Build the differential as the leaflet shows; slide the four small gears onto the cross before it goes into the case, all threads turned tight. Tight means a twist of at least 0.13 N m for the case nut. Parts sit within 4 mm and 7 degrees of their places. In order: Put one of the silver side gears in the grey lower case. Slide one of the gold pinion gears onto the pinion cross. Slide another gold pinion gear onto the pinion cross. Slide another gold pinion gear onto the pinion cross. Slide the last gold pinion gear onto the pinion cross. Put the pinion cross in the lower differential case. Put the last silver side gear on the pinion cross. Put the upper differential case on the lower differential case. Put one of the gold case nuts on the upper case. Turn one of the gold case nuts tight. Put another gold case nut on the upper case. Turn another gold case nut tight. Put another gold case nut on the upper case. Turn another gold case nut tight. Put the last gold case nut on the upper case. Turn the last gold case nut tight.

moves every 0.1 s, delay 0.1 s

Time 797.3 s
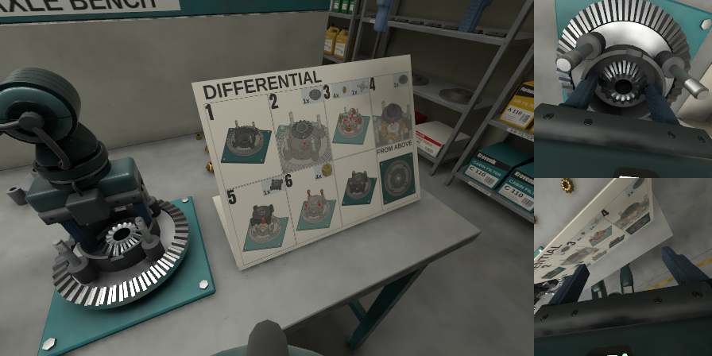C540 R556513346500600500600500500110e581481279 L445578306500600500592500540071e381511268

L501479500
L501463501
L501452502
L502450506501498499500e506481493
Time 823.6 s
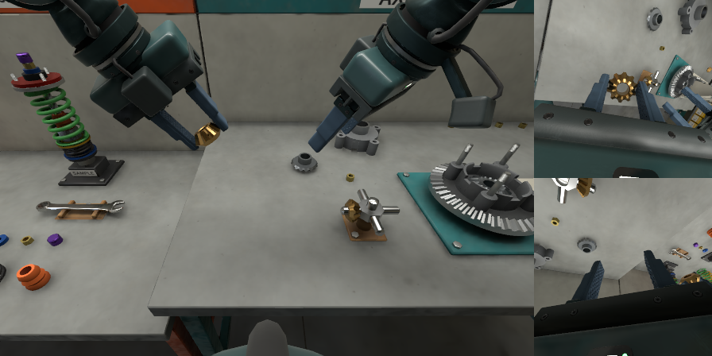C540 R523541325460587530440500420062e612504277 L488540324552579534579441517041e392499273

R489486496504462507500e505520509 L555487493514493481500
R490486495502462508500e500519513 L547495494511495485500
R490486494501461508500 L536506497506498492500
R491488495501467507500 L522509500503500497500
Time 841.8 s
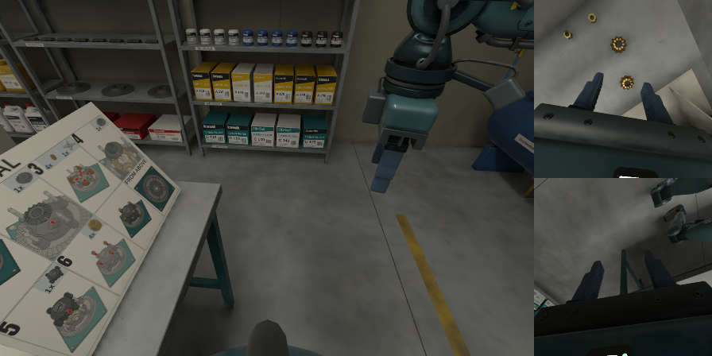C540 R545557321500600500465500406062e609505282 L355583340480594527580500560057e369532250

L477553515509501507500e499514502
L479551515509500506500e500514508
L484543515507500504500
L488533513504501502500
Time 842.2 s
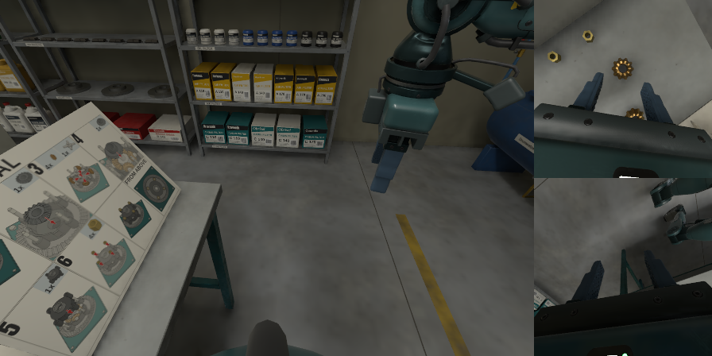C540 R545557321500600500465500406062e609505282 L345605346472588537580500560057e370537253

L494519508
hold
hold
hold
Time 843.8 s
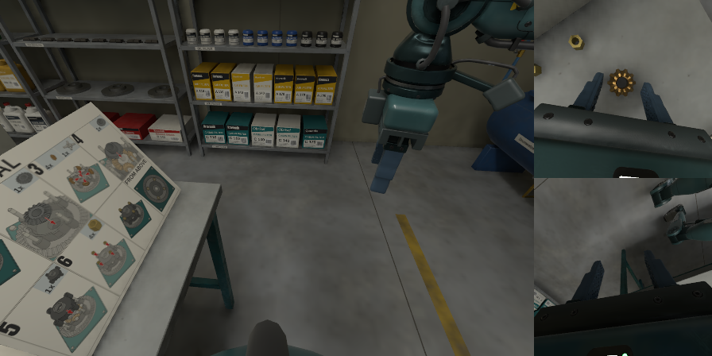C540 R545557321500600500465500406062e609505282 L343614351471588539580500560057e372539261

L498506503
hold
L500500500
L500500500500500500460
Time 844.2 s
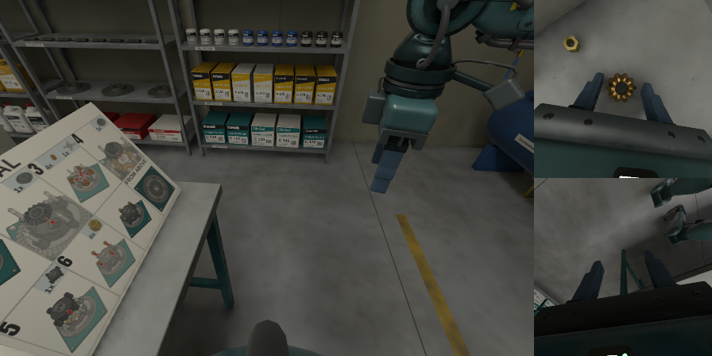C540 R545557321500600500465500406062e609505282 L342616352471587539580500560057e372539262

L500500500500500500460
L500500500500500500460
L500500500500500500460
L500500500500500500490
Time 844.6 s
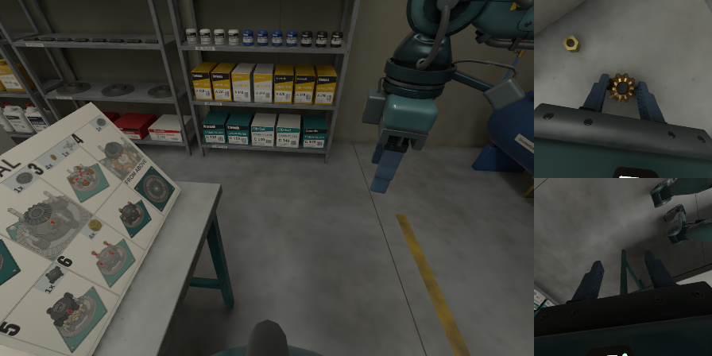C540 R545557321500600500465500406062e609505282 L342616352471587539580500560042e372539262

L500500500500500500490
L500500500500500500490
hold
hold
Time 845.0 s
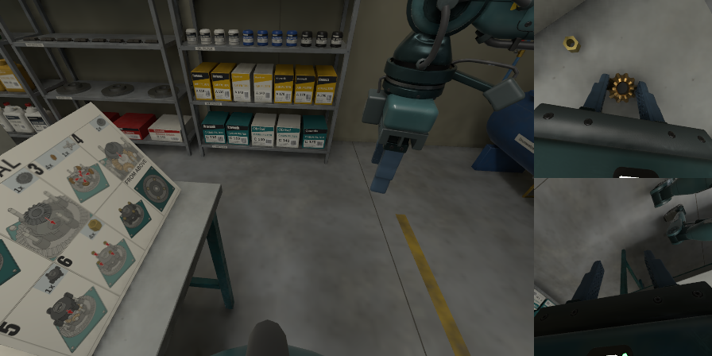C540 R545557321500600500465500406062e609505282 L342616352471587539580500560042e372539262

hold
hold
hold
R492500501502496505500 L503490496
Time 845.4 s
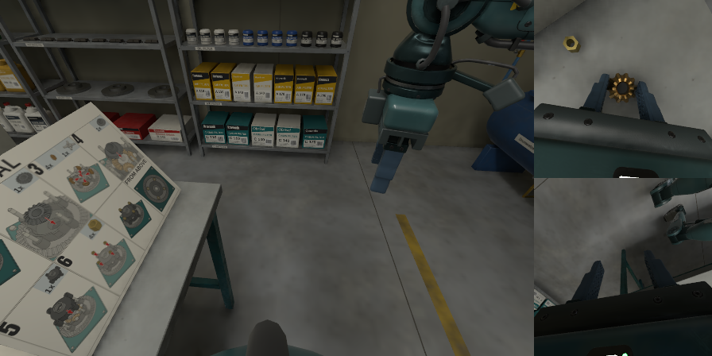C540 R545557321500600500465500406062e609505282 L342616352471587539580500560042e372539262

R482501502503491511500 L508478492
R469502502504484521500 L515464494501501497500
R458502502505478529500 L521454499502503495500
R453501501504476533500 L525448503502504494500
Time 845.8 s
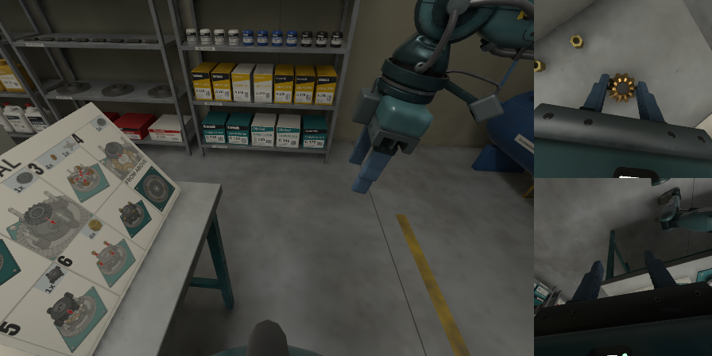C540 R534558322477597503483499401062e611510282 L347605349474587541581497559042e370538256

R453500500501476533500e504529509 L526447505502504493500
R464499500499482526500e499523510 L526447506503504493500
R477498500499488517500e499519508 L526446506503505493500
R489499500499494508500 L526446506503505493500
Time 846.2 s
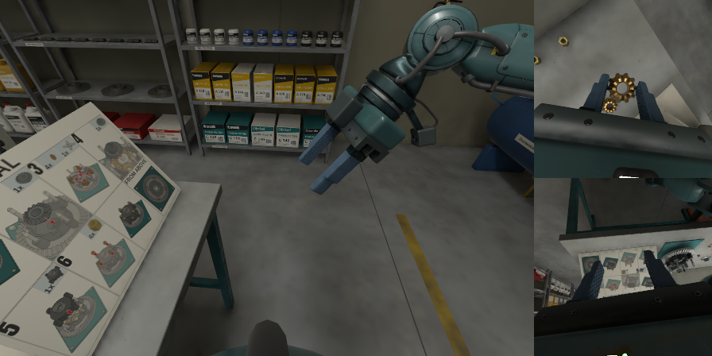C540 R516558321438578490516500401062e613523287 L360578351487588546584485552042e369534251

L526447506503504493500
R500500500500500501500 L527446506503504493500
L527446505503504493500
L527448504503504493500
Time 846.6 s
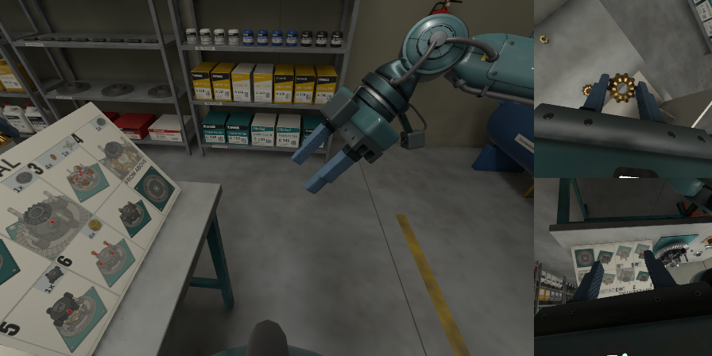C540 R515558322437576489517500402062e613524287 L370557353498586550585475546042e370531253

L528454504503504494500e506482511
L533463503502503495500
L540473500502502495500
L548488497502502496500
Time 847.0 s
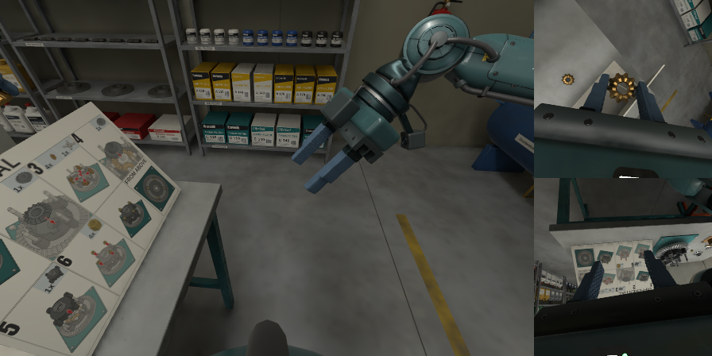C540 R515558322436576489517500402062e613524287 L384538355508584553585466541042e372524257

L553499496502502497500
L555505495501502497500
L557508494501502497500e503495505
L558509493501501497500e504493507
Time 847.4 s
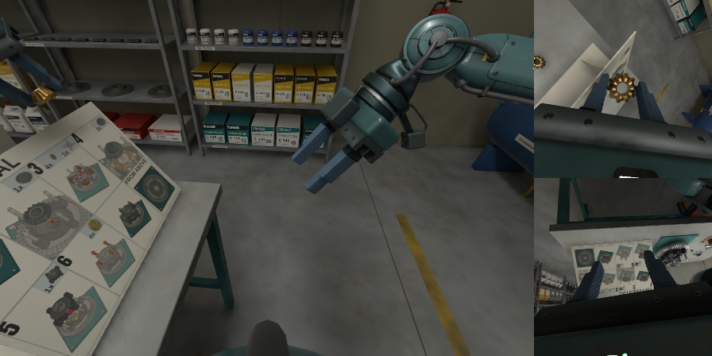C540 R515558322436576489517500402062e613524287 L408538353513583555584461538042e373523259

L558509493501501497500e506492511
L558509494501502497500e509491515
R500500500 L558509494e511490518
L558509493501501498500e514488521
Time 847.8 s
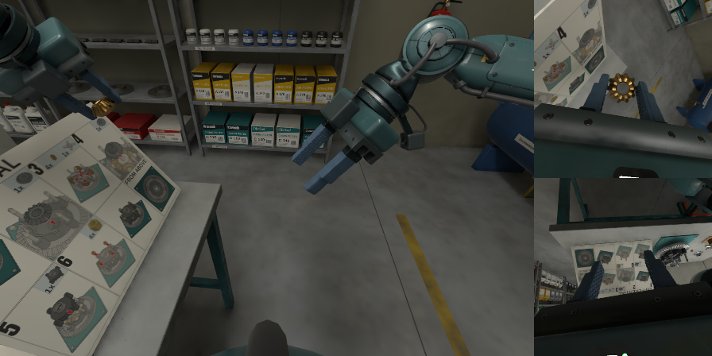C540 R515558322437576489517500402062e613524287 L437543349517581556583458536042e377518266

L558509493501502497500e517487522
L557509493501502497500e520486524
L558508493501501497500e524486527
L558508493501501497500e527486527
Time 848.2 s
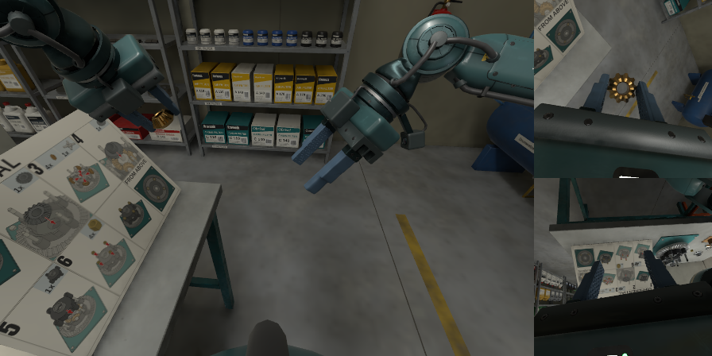C540 R515558322436576489517500401062e613524287 L463547346522580556582454533042e386512277

L556510492501502497500e529488526
L553511486502503495500e525492521
L549511480504504491500
L545515472505506487500
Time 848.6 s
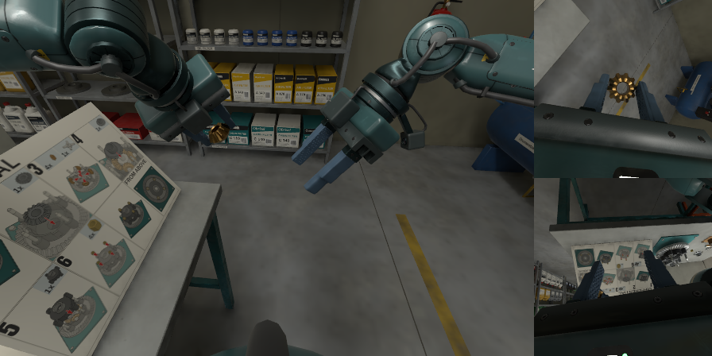C540 R515558322436576489517500402062e613524287 L484551341528577558580448530042e396508285

L540517465506507485500
L536518461507508484500
L534519461506508483500
L528518476504505488500
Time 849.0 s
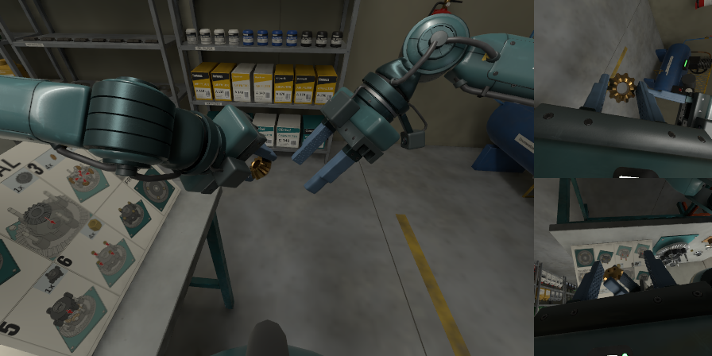C540 R515558322436576489517500402062e613524287 L503560324553560560567427514042e399516292

L523516492502502495500
L513509499
L504503500500500499500
hold
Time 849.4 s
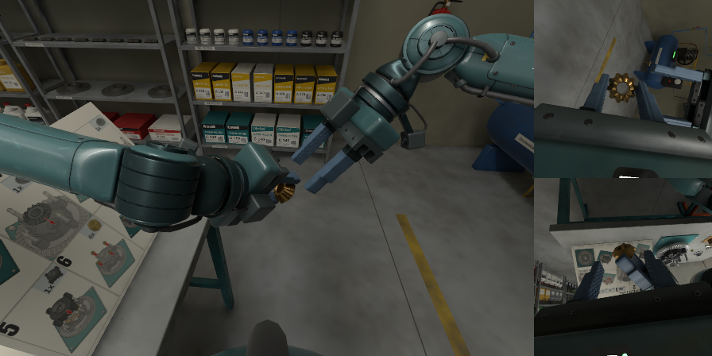C540 R515558322436576489517500402062e613524287 L509565322557556560563423512042e404521297

hold
hold
hold
hold
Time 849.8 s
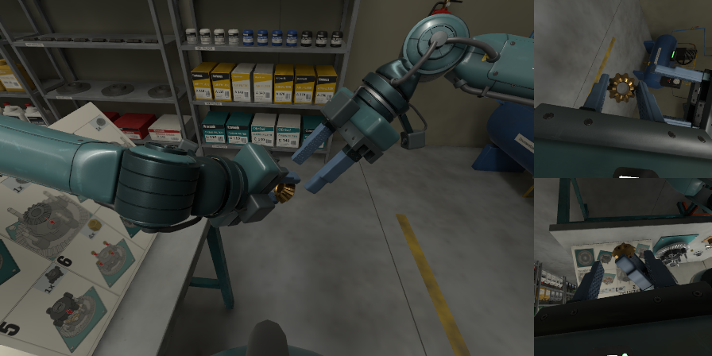C540 R515558322436576489517500402062e613524287 L509565322557556560563423512042e404521297

R496505499500500499500
R493511498
R488516497
R486519497
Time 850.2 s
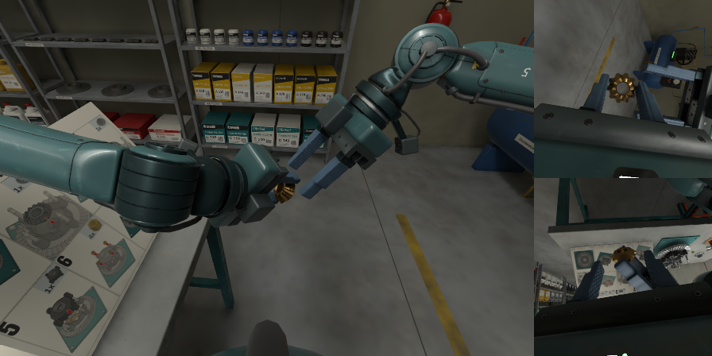C540 R512562321437577489517500402062e611525289 L509565322557556560563423512042e404521297

R486517497
R489514498
R494507499
hold
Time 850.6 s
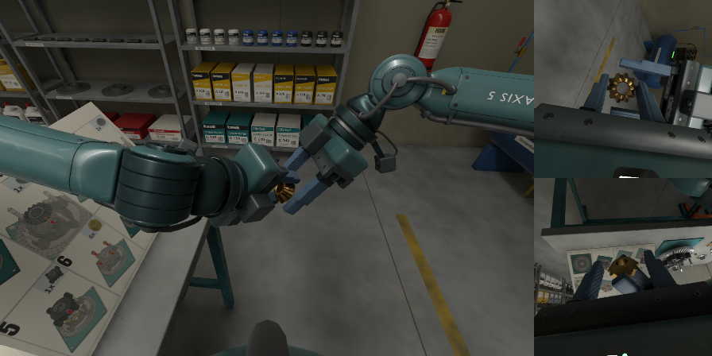C540 R508568320437577489517500402062e609527291 L509565322557556560563423512042e404521297

hold
R500500500500500500460
R500500500500500500460
R500500500500500500460
